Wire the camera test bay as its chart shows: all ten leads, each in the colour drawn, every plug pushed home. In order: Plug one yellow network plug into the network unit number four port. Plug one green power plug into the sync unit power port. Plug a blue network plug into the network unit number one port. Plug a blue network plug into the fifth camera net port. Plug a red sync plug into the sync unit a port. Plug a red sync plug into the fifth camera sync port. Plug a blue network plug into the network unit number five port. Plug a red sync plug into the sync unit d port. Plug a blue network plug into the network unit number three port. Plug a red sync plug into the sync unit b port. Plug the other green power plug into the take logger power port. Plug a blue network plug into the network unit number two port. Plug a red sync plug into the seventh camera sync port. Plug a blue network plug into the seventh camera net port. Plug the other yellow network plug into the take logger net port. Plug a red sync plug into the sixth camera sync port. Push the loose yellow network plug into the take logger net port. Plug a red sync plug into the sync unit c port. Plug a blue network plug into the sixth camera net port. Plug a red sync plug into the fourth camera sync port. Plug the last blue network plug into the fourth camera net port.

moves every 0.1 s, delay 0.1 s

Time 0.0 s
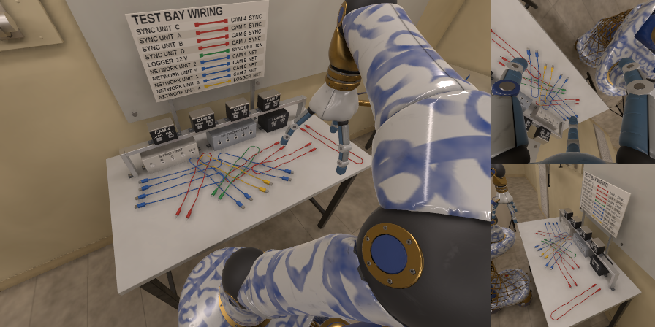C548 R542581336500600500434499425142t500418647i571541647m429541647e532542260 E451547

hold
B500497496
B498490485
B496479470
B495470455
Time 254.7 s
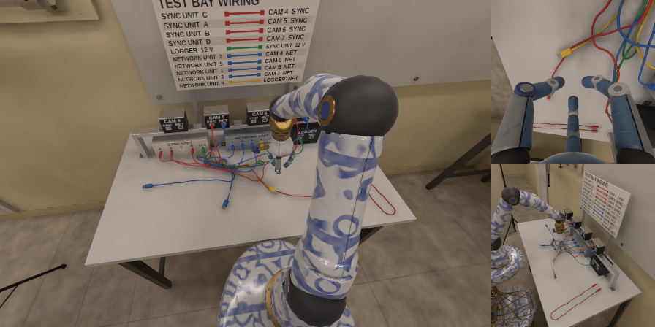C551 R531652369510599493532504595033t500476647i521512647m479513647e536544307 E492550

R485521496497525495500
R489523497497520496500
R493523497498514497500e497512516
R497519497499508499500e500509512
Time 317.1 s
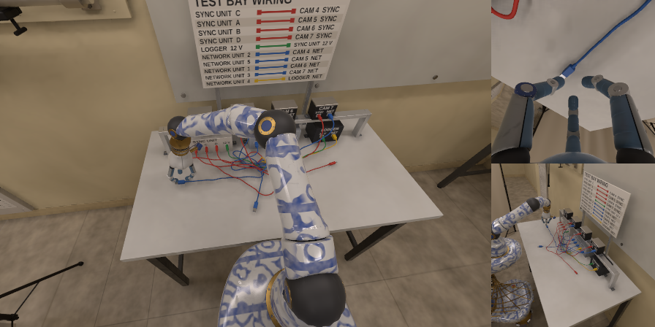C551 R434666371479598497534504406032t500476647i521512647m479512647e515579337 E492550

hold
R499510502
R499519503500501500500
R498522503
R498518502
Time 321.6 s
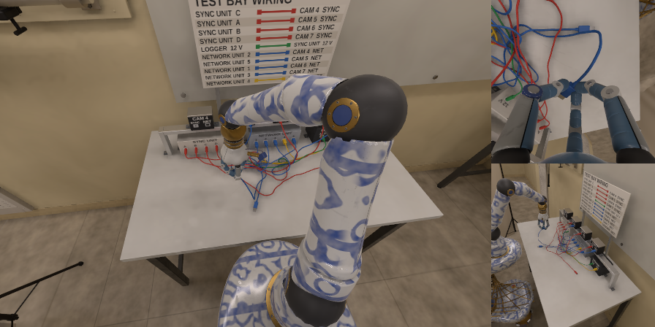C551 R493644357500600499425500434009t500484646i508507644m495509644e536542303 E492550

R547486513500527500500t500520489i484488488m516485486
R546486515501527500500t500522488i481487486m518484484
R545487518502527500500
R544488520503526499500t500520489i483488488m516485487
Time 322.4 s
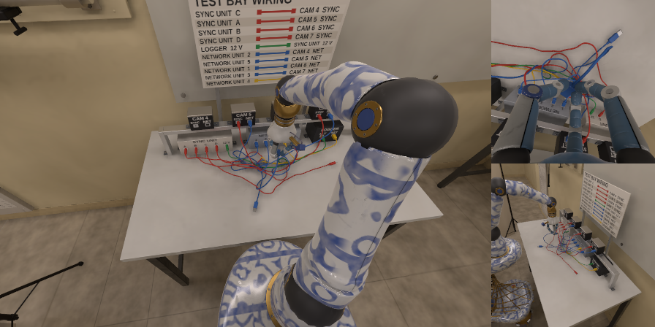C551 R532632373502600507400501510009t500484646i508507644m496509644e543539295 E492550

R538492530506524497500t500522488i481487486m518483484
R536493532506523497500
R534494535506522496500e509511520
R531495537506521495500
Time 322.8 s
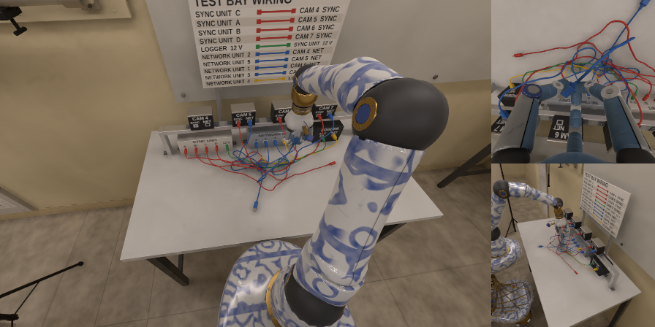C551 R546630385508599512408503539008t500484646i508507644m496509644e545541299 E492550

R529497537505519495500
R523498534505512496500
R516500528504504496500
R509501520503492497500
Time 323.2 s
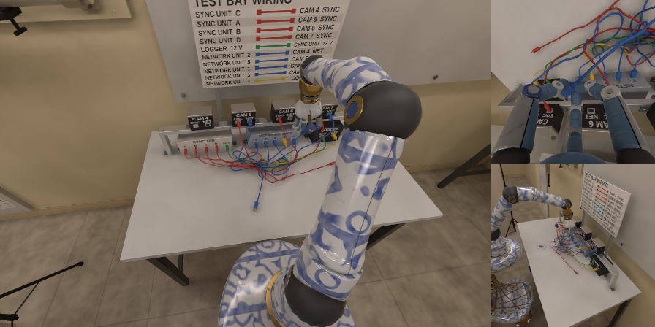C551 R559628400517597516419505559008t500484646i508507644m496509644e548549311 E492550

R501503512502482498500
R497504507502475499500t500520490i484489489m515485487
R494506504501472500500t500516492i488491492m511487491
R494507505501471500500t500518491i486490490m513486489
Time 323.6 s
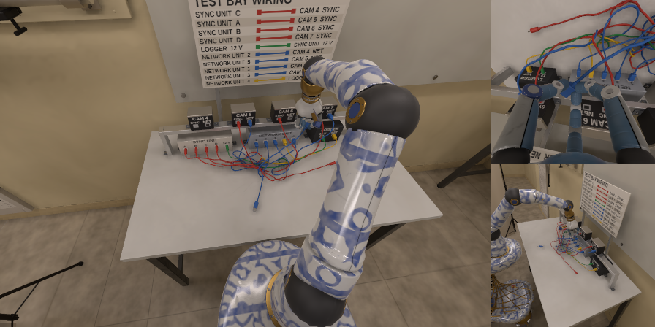C551 R559630404514597522407505536009t500484647i508507644m496509644e550550312 E492550

R494509507500471500500t500521489i483488488m516485486
R494511510500472500500t500523487i481487485m518483484
R495512512500473500500
R496511511501476500500
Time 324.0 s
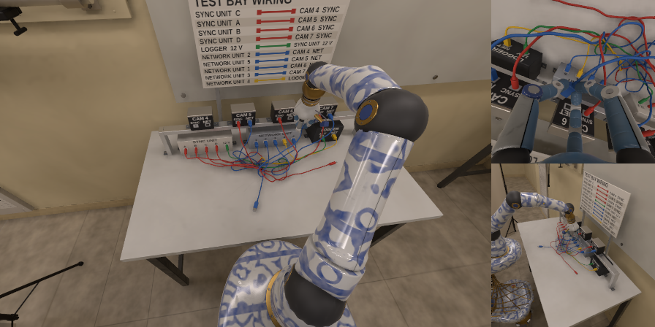C551 R556634408504597525400505496008t500484647i508507644m496509644e556553313 E492550

R496510510501480500500i481487486
R497507508500486500500
R498504506500491500500t500520489i484489488m515485487
Rt500517492i488491492m511487491
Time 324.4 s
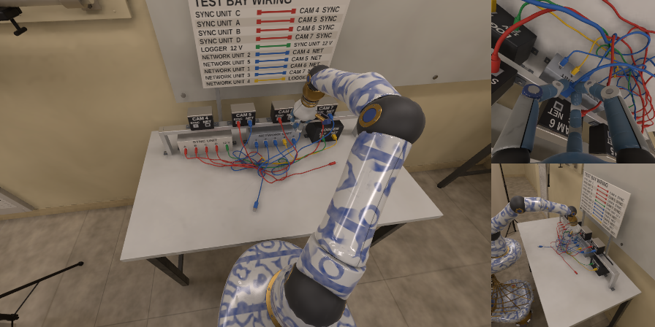C551 R554638412498597525405505470008t500484647i508507644m496509644e560558317 E492550

R500500500501499501500
R500500500
R500500500500500500500
R500500500
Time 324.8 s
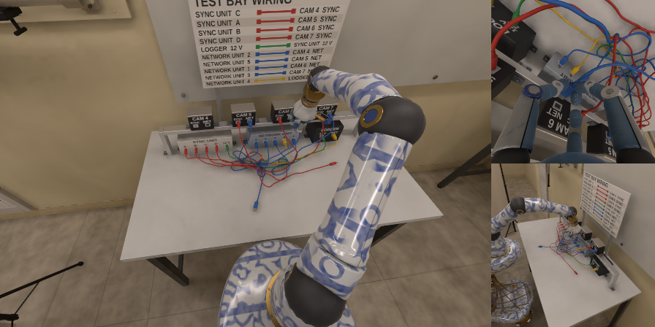C551 R554638412496596526405505468009t500484647i509507644m495509644e561559317 E492550

hold
hold
R496498503500502499500
R492497507499503497500
R490496509499504496500
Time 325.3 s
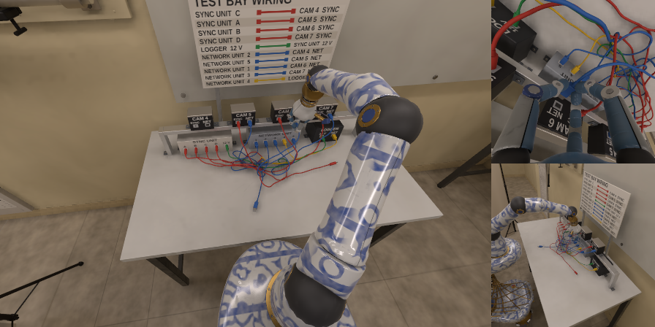C551 R553637413499597525405507470009t500484647i509507644m495509644e559559319 E492550

R491497508499504497500
R494498507500503498500
R497500507
R498501506
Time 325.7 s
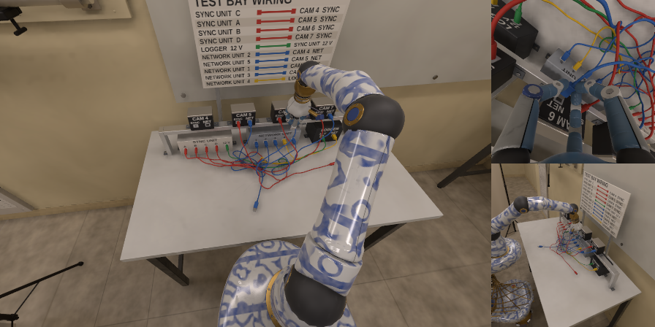C551 R550637416503597525404509474009t500484647i509507644m495509644e556560321 E492550

R498501506
R498501505
R498501505
R499499503505498501500
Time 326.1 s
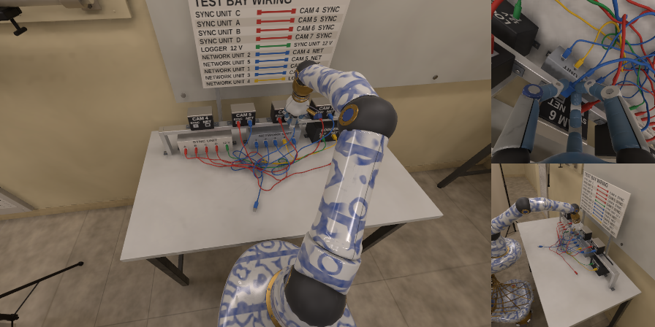C551 R549637418503597525404509474009t500484647i509507644m495509644e555562323 E492550

R499497502510496501500
R500497501508497501500t500518491i486490491m513486490
Rt500521489i484489489m515485487
Rt500523488i481487487m518484485
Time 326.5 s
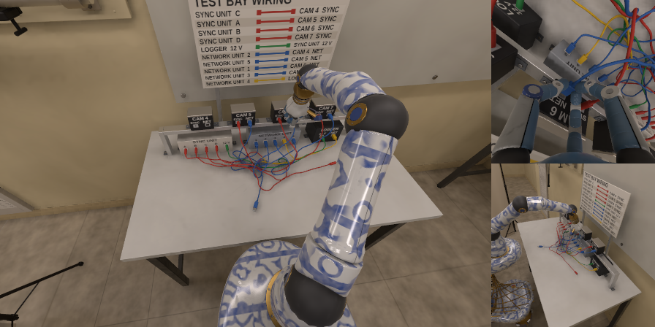C551 R549637419501594533405511471009t500484647i509507644m495509644e556559320 E492550

Rt500524487i480487486m519483484
hold
R499499502t500525486i479486484m520483482
R499499503t500525485m520482481
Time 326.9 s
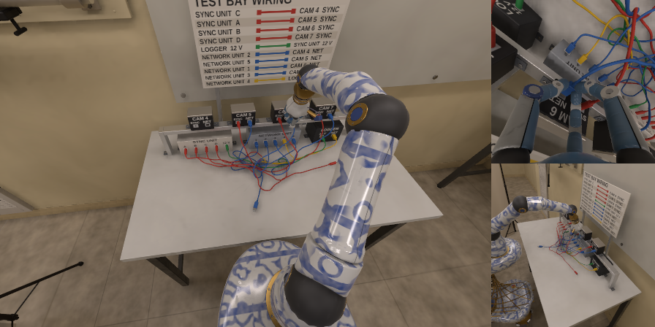C551 R549637419501594533405511472008t500484647i508507644m496509644e556559320 E492550

R499499505i478485483
R499500506t500526485
R498500506
R498499508
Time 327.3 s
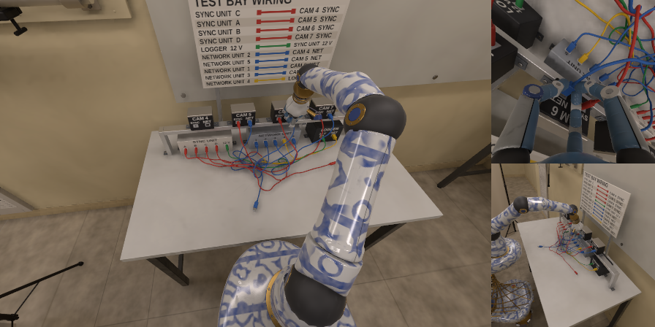C551 R549637421501594533405511472008t500484647i509507644m496509644e556560321 E492550

R498499509
R498500509
R498500507
hold
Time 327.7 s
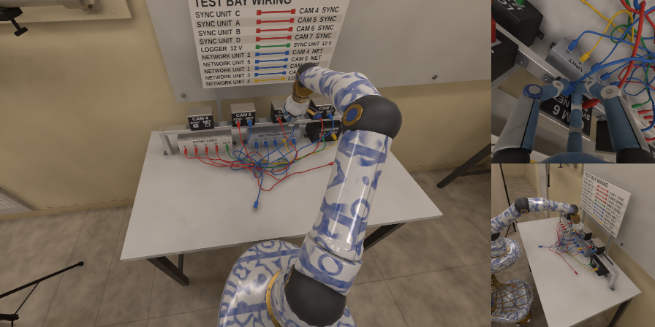C551 R549637422501594533405511471008t500484647i509507644m497509644e556562323 E492550

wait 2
R500500502
R501500498
R501500498
hold
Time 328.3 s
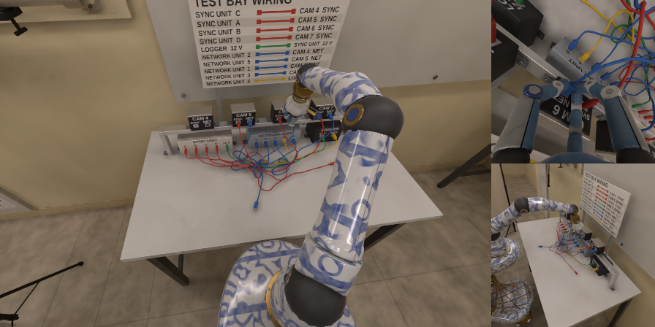C551 R549637421501594534405511471008t500484647i508507644m496509644e556561321 E492550

Rt500520489i484489489m514485488
Rt500519490i486490490m513486489
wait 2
Rt500517491i488491492m512489490
R501499500t500509495i496496497m503495496
Rt500499499i506501502m491501501
R501498499t500495500i510503503m488503503
R500493498t500495499i511503503m487503502
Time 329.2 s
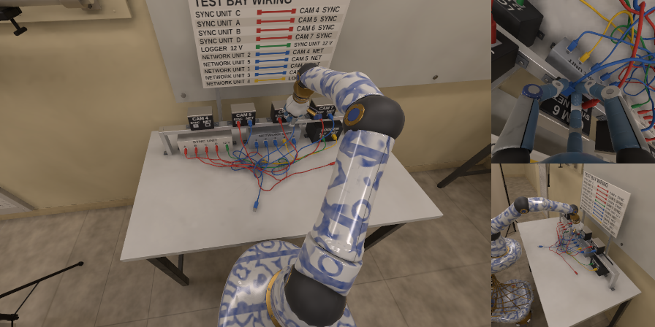C551 R549637421501594533405511471011t500483647i509508644m494510644e556561322 E492550

R501488496t500498500i509502503m489501502
R502483487t500498500i507502501m489500501
R504482475500501500500t500497500i503502500m489500501
R507485465499503500500m496501500e504476468
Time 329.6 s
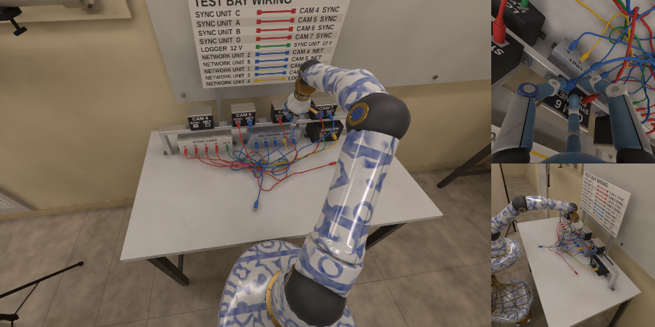C551 R550631417501594534405511471030t500479647i520511647m479512647e556555315 E492550

R511490460499506500500m501501500
R518498456498510501500m503500500
R523505453497515501500
R528511455496520501500
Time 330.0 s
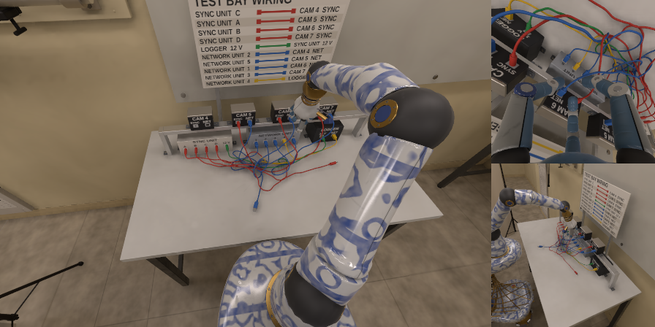C551 R555629400504594533402511482033t500476646i521512647m478512647e556545301 E492550

R531516460495524502500
R534519467495528502500
R535521474495529502500
R535523483495530503500
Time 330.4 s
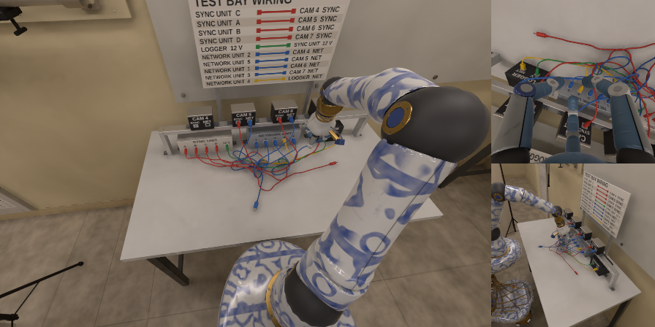C551 R569635384512596525402508517032t500476646i521512647m479512647e554542296 E492550

R534524491496530503500
R533525502496530503500
R531525511497529503500
R529526521498528504500
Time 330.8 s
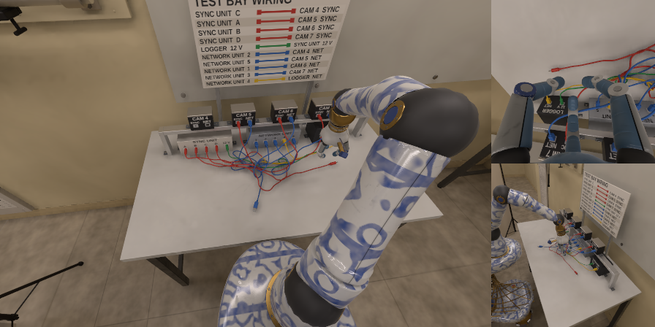C551 R583646382515598513418505557032t500476646i521512647m479512647e559548305 E492550

R526525528499526503500
R521526530499522502500
R517527529499518502500
R512525522500512501500
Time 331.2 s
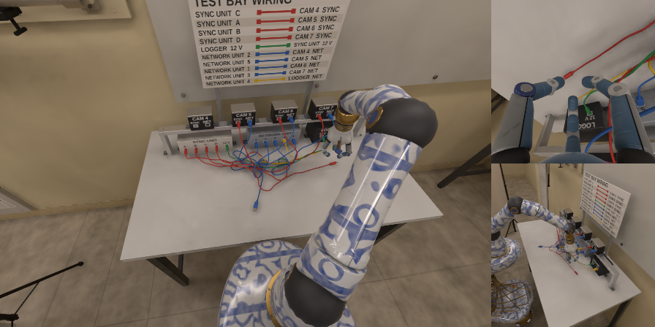C551 R592655391514599506440504580032t500476646i521512647m479512647e563559316 E492550

R508523515501507500500
R504517508
R502511503
R501505501501500500500
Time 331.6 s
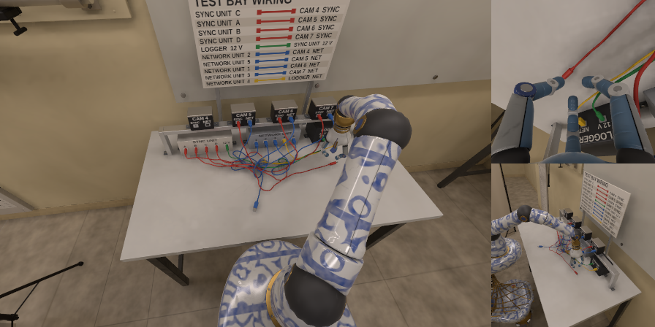C551 R596665397513599504450503587032t500476646i521512647m479512647e566570324 E492550

R500502500
hold
hold
R503509500
